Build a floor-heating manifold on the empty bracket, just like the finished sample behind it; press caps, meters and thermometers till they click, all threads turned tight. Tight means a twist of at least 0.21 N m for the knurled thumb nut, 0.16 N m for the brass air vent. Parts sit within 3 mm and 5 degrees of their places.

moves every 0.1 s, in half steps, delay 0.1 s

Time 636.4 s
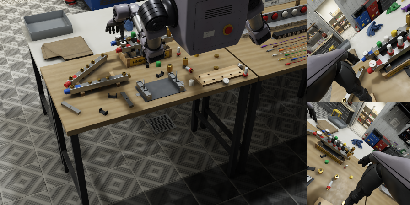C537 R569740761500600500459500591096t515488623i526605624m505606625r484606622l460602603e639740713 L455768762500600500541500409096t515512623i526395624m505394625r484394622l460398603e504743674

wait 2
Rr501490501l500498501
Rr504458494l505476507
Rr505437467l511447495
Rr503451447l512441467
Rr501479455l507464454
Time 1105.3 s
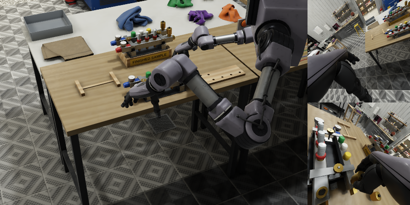C537 R542801742499600499407499537023t511528624i522564625m505567625r488543556l472540551e645740722 L497714530500600500576500435096t515512623i526395624m505394625r484394622l460398603e581705489

hold
R500498503501510499500t510534486
R500498503501518499500
R501498504501520499500
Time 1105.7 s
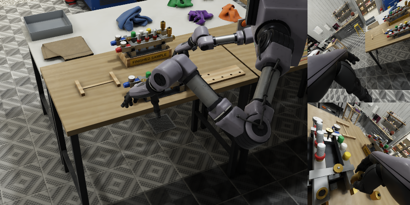C537 R542801742499600499409499541023t511528624i522564625m505567625r488543556l472540551e645740721 L497714530500600500576500435096t515512623i526395624m505394625r484394622l460398603e581705489

R501498504500518500500
R501498504501514499500t511533486
hold
hold
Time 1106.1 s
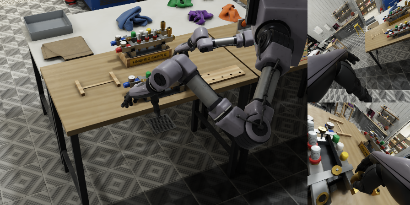C537 R542801742499600500413499550023t512528624i522564625m505567625r488543556l472540551e644743718 L497714530500600500576500435096t515512623i526395624m505394625r484394622l460398603e581705489

Rt508526491i499489497m500486495
R501500504t503509498i500496499m500495499
Rt499500500i500501500m500501500
Rt500499500
hold
R501502501499500499500t500500499i500500499m500501500
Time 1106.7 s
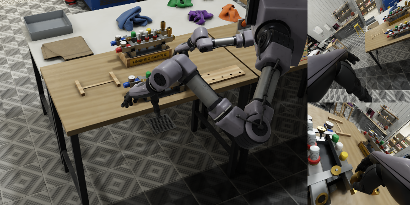C537 R542801742499600500414499550027t512525624i522566626m505569625r488543556l472540551e644743718 L497714530500600500576500435096t515512623i526395624m505394625r484394622l460398603e581705489

Rt500498500i500502500m500503500
Rt501494500i501507500m500506500r500499503l500499502
Rt502492500i501509500m500507500r500497506l500499504
Rt502495500i501506500m500504500r500497507l500499505
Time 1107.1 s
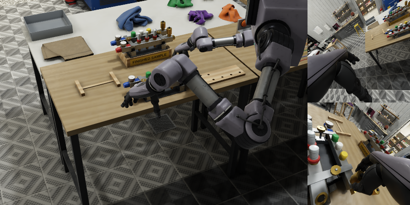C537 R542801742500600499414500550033t512523624i522569625m505572625r488543556l472540551e644743718 L497714530500600500576500435096t515512623i526395624m505394625r484394622l460398603e581705489

Rt501499500i500502500m500501500r500498506l500499505
Rt501501500m500499500r500500504l500499504
Rr500500503l500499503
hold
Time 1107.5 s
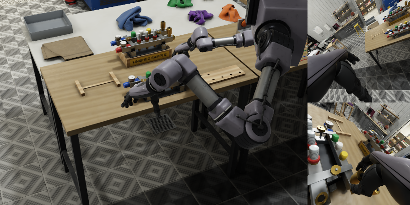C537 R542801742500600499414500550043t514518624i523575625m505576625r489540564l473538557e644743718 L497714530500600500576500435096t515512623i526395624m505394625r484394622l460398603e581705489

hold
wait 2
R500496500
R500490500
R500476500
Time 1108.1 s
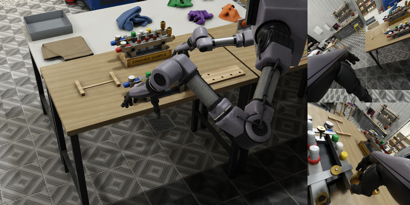C537 R542800742500600499414500550042t515519624i523575625m505575625r489540566l473538559e644743718 L497714530500600500576500435096t515512623i526395624m505394625r484394622l460398603e581705489

R501462501
R503448511500504500500
R506448523500512500500t500498500i500502500m500502500
R512468545500524500500t500497500i500503500m500503500
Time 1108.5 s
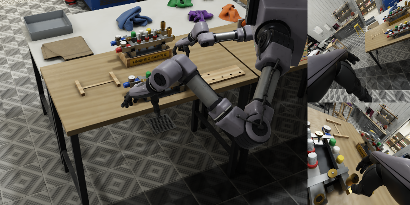C537 R543792744499600500415500552042t515519624i523575625m505575625r489540566l473538559e646738724 L497714530500600500576500435096t515512623i526395624m505394625r484394622l460398603e581705489

R518494565500534500500m500503500
R522524580501540499500
R522544586501544499500
R522556586501546499500
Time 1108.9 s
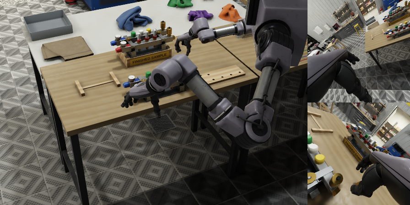C537 R546792758500600500430500572047t515516624i523578625m505578625r489540566l473538559e646732732 L497714530500600500576500435096t515512623i526395624m505394625r484394622l460398603e581705489

R522558583500544500500
R519554569500536500500
R516550555501530499500
R509536531501518499500
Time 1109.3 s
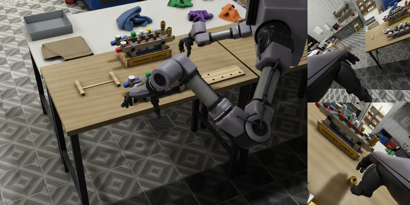C537 R551804774500600499454501589047t515516624i523578625m505578625r489540566l473538559e640736729 L497714530500600500576500435096t515512623i526395624m505394625r484394622l460398603e581705489

R504522513501508499500
R500510503
R500504500
hold
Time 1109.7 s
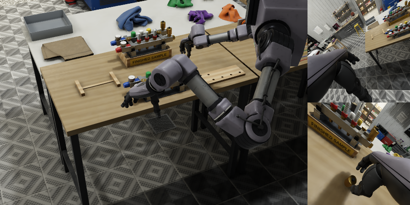C537 R551808777501600499459501591047t515516624i523578625m505578625r489540566l473538559e636739727 L497714530500600500576500435096t515512623i526395624m505394625r484394622l460398603e581705489

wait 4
R500506500
R499514499501500501500t500502500i500498500m500498500
R500530497i500499500m500499500
R500542497t501507500i500497500m500496499r500500499
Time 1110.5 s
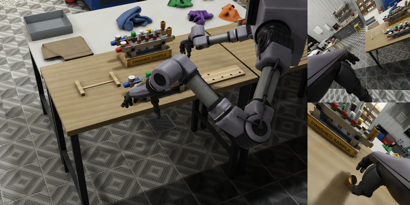C537 R551809777501600500459500591047t515516624i523577625m505578625r489540566l473538559e636740726 L497714530500600500576500435096t515512623i526395624m505394625r484394622l460398603e581705489

R500542497t500501500i500499500m500498500r500500501
R499532499t500501500i500499500r500500501
R500522500t500508499i500495499m500496499r500500499l500500499
R500512500t500502500i500497500m500497500r500500499l500500501
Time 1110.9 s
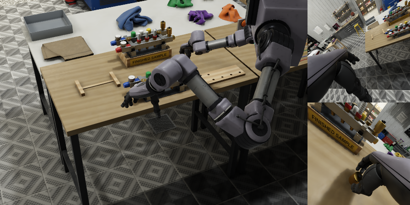C537 R551817776500600500459500591041t515519624i523575625m505575625r489540566l473538559e633744721 L497714530500600500576500435096t515512623i526395624m505394625r484394622l460398603e581705489

R500504500t500503500i500496500m500495500l500500501
Rt500502501i500497501m500496501r500500501
Ri500496500m500495500
Rt500503500i500495500m500495500
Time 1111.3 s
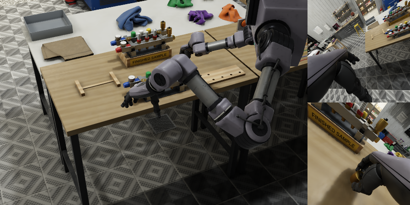C537 R551819776500600500459500591032t515524624i523571625m505570625r489540566l473538560e632744720 L497714530500600500576500435096t515512623i526395624m505394625r484394622l460398603e581705489

Rt499500500i499495500m500495500
Ri500498500m500500499
Rt501510498i500498499m500497499r500500499l500500499
Rt502519495i500495498m500494497r500500497l500500497
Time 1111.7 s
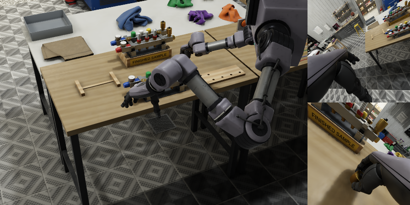C537 R551819776500600500459500591028t515524625i522567626m505566626r489540566l473538560e632744720 L497714530500600500576500435096t515512623i526395624m505394625r484394622l460398603e581705489

Rt503524493i499491497m500490496
R500496500t502521494i499490497r500500497l500500497
R499488499i499489497m500489496r500500497l500500498
R500472492501498501500r500500497l500500498
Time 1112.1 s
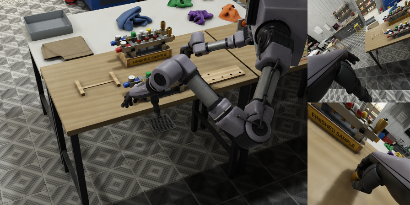C537 R551818776500600500459500591025t515527624i522567625m505567625r489540563l473538557e632744720 L497714530500600500576500435096t515512623i526395624m505394625r484394622l460398603e581705489

R500454480501496501500r500500497l500500498
R501436459500494500500
R499424441499492501500r500501497l500501498
R499422429497490500500
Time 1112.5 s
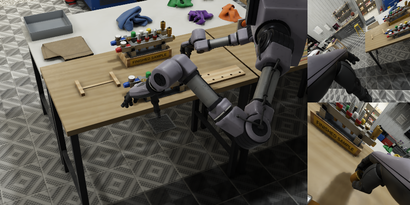C537 R551809772500600501457499590025t515527624i522567625m505566625r489540559l473538554e638741723 L497714530500600500576500435096t515512623i526395624m505394625r484394622l460398603e581705489

R499422421499490499500
R498424417500488500500r500501499l500501498
R499430412500488500500
R499454409499488499500
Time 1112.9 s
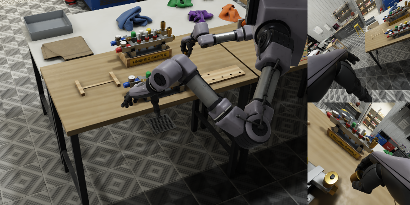C537 R551793756499600501450498587025t515527624i522567625m505566625r488541557l473539552e646737725 L497714530500600500576500435096t515512623i526395624m505394625r484394622l460398603e581705489

R498476402497486500500r500501499l500501499
R498506397499486501500
R499528401500486500500
R498542417500488500500
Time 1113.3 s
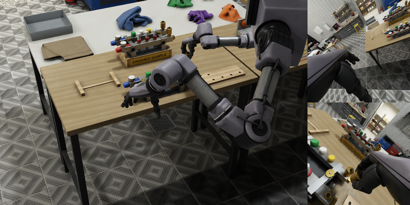C537 R551787736499600501442498582025t515527624i522567625m505566625r488543556l472540551e648746709 L497714530500600500576500435096t515512623i526395624m505394625r484394622l460398603e581705489

R499542441500492500500
R501534465500494500500
R500520486
hold
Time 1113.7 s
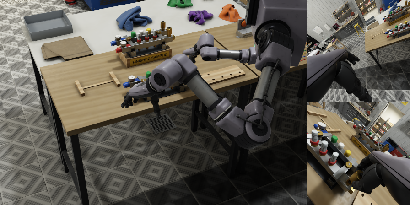C537 R551795722499600501437498578025t515527624i522567625m505566625r488543556l472540550e648753688 L497714530500600500576500435096t515512623i526395624m505394625r484394622l460398603e581705489

R500502500
hold
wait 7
R501500499
R503502497503500500500
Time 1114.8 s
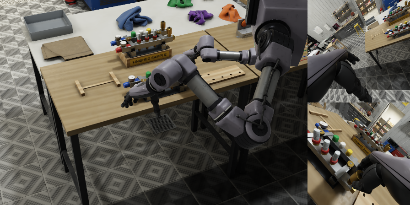C537 R551797722499600501437498577025t515527624i522567625m505566625r488543556l472540550e648753687 L497714530500600500576500435096t515512623i526395624m505394625r484394622l460398603e581705489

R501504499
R500506500
R499508501
R500510500
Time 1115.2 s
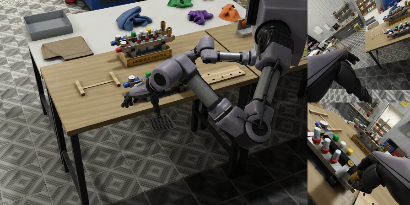C537 R551798722499600502437497577025t515527624i522567625m505566625r488543556l472540550e648753686 L497714530500600500576500435096t515512623i526395624m505394625r484394622l460398603e581705489

R500512500
R500512500
R500512500
R501512499
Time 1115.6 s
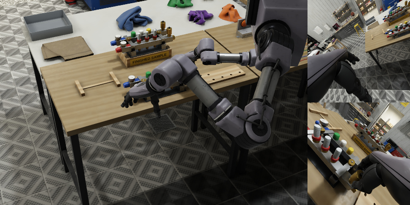C537 R551800722499600502437497577024t515527624i522567625m505566625r488543556l472540550e648754685 L497714530500600500576500435096t515512623i526395624m505394625r484394622l460398603e581705489

R500500500
R501498499
hold
hold
hold
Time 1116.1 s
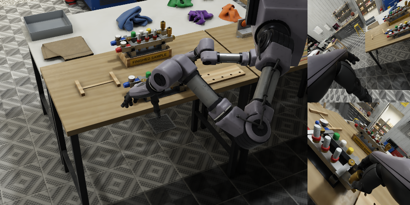C537 R551800722499600502437497577024t515527624i522567625m505566625r488543556l472540550e648754686 L497714530500600500576500435096t515512623i526395624m505394625r484394622l460398603e581705489

hold
R499500499499546499500
R500500500497590500500
R499500499500610500500t502520494m500491497
R500500500500612500500t502515496i499492498m500493498
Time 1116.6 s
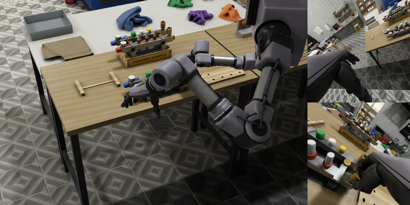C537 R551800722499600501473499596024t515527624i522567625m505566625r488543556l472540550e641756679 L497714530500600500576500435096t515512623i526395624m505394625r484394622l460398603e581705489

R500500500499612499500t500505499i500497500m500498500
R500500500499598499500t499500500i500501500m500501500
R500500500500528497500t500499500
R501500499500446497500i500501500
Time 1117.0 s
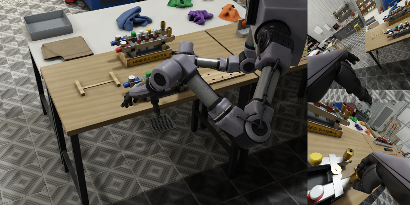C537 R551800722500600501542499591028t514526624i522568625m505568626r488543556l472540550e620758676 L497714530500600500576500435096t515512623i526395624m505394625r484394622l460398603e581705489

R504502499499404499500t500499500i500501500m500500499
R501500499499394501500t500497500i500503500m500503500
R500498500499394501500t500494500i501505500m500506500r500499503l500499503
R500498500499394501500r500498506l501498505
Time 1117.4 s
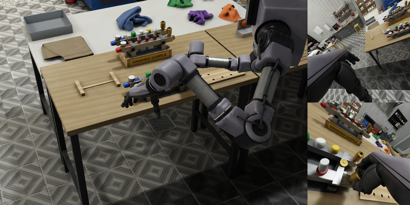C537 R551800722501600500478500597032t514524624i523571625m505570625r488543556l472540551e634758677 L497714530500600500576500435096t515512623i526395624m505394625r484394622l460398603e581705489

R500498500499394501500i500502500r500497507l501498506
R500496500499392501500r500499506l500499505
R501498501499394501500r500500504l500499504
R501498501499396501500
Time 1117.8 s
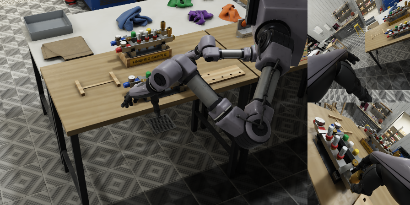C537 R551800722501600501416501554040t515520624i523574625m505574625r489540564l473538558e651751693 L497714530500600500576500435096t515512623i526395624m505394625r484394622l460398603e581705489

R500498500497396500500
R500498500497394500500r500500501
R500496500496396501500
R501498501496396501500t500502500i500498500m500498500
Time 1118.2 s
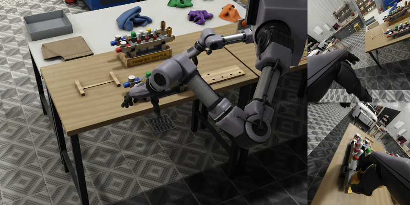C537 R552800722501600501402501481040t515519624i523574625m505574625r489540566l473537559e655737721 L497714530500600500576500435096t515512623i526395624m505394625r484394622l460398603e581705489

R500498503497396500500t500505500i499495500m500495500
R499496501497392500500i499495500
R499496499497392500500t500505500i499495500m500495500
R499496499497400500500t500504500i500495500m500495500
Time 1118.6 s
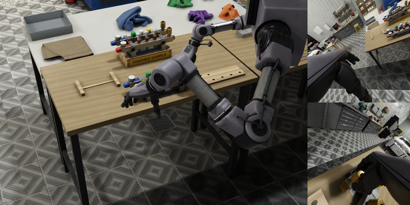C537 R552800722501600501434501425032t515523624i523570626m505570625r489540566l473537559e643728736 L497714530500600500576500435096t515512623i526395624m505394625r484394622l460398603e581705489

R499496499497434500500t500504500
Rt500504499i500498499m500499499
Rt501513496i500495498m500497498r500500497l500501498
Rt501515496i500494498m500495498l500500497
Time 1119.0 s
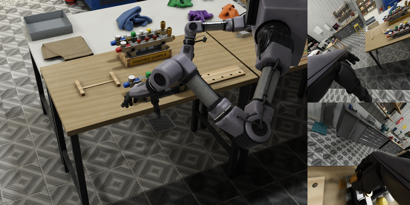C537 R552800722499600500475500403027t515525625i522566625m505567625r489540566l473537559e632734734 L497714530500600500576500435096t515512623i526395624m505394625r484394622l460398603e581705489

R499498499499506499500r500500497
R499498499501542499500t501515496i499493498m500494498r500500497l500500498
R499500499501582499500t501517495i499492498m500493497l500500498
R500500500500602500500t501515496i499493498m500494498r500500497l500500498
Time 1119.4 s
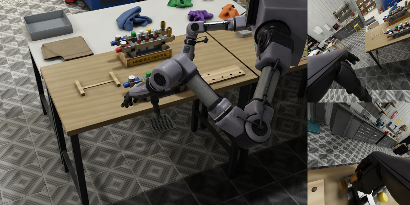C537 R552800722501600501457501410025t515526624i522566625m505567625r489540562l473538556e634732735 L497714530500600500576500435096t515512623i526395624m505394625r484394622l460398603e581705489

R500500500500604503500t502517495m500493498r500500497l500500498
R499500499500604503500t503519495i499491498m500492498l500501498
R499498499501606501500m500491497r500501497l500501498
R499498499501604501500l500501498
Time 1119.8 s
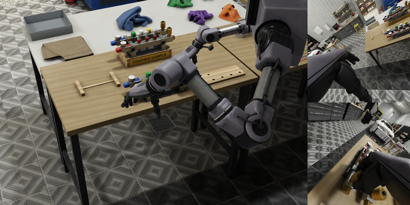C537 R552800722501600499407501464025t514527624i522566625m505567625r489540558l473538553e650729732 L497714530500600500576500435096t515512623i526395624m505394625r484394622l460398603e581705489

R499500499501606501500
R500500500503606500500r500501499l500501499
R500500500503608500500
R500500500503608500500
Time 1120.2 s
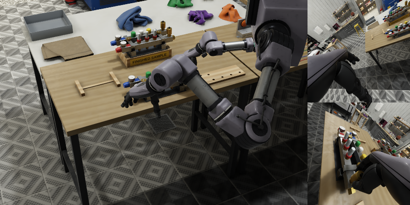C537 R551800722500600499407501538025t515527624i522566625m505567625r488542556l472539551e655744708 L497714530500600500576500435096t515512623i526395624m505394625r484394622l460398603e581705489

R501500501501608499500
R501500501501608499500
R501500501501606496500
R503500500501608496500
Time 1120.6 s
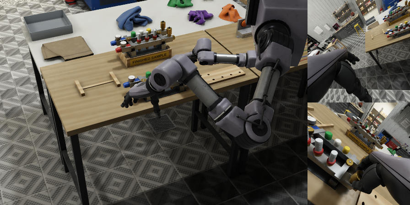C537 R551800722499600499460501592025t516527624i522566625m505567625r488542556l472539551e644755684 L497714530500600500576500435096t515512623i526395624m505394625r484394622l460398603e581705489

R503500500500606497500t501514496i499492498m500493498r500501500l500501500
R503500500500606497500t500505499i500497499m500498499r500501500
R503500500500590497500t499500500i500501500m500501500r500499500l500499500
R501500499500520497500t500499500r500499500l500499500
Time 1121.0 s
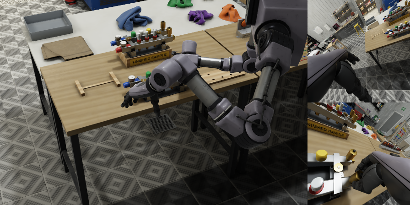C537 R551800722499600499534501594026t516526624i522567625m505567625r488543556l472540551e624758676 L497714530500600500576500435096t515512623i526395624m505394625r484394622l460398603e581705489

R501500499500444497500i500501500m500501500
R504500499501404499500t500499500i500501500m500501500
R501500499500394500500t500497500i500502500m500503500
R500498500500392500500t500495500i501506500m500505500r500499503l500499502
